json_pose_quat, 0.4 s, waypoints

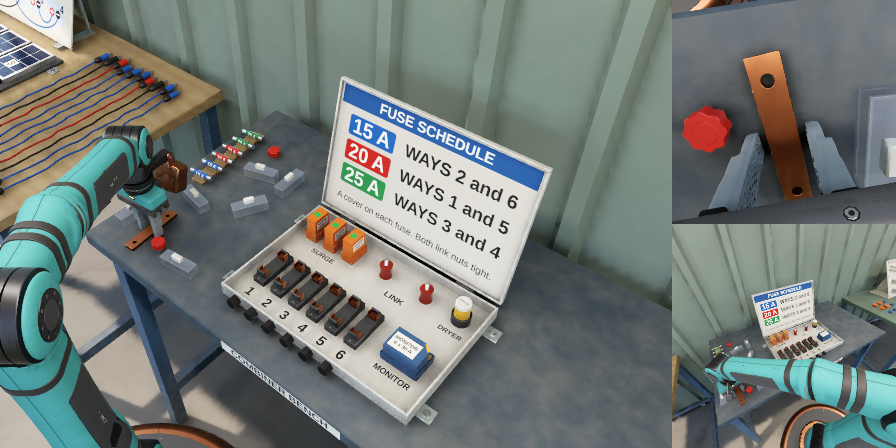R 501 162 6, 0 0 -100, 25 97 0, 37. Camera -330 -598 1032, 67 26 -70, 35 -94 -1
{"arm": {"position": [0.501, 0.162, 0.006], "rotation": [0.001, -0.127, -0.992, 0.000], "gripper": 0.037}}

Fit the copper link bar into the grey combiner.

{"arm": {"position": [0.501, 0.161, 0.017], "gripper": 0.000}}
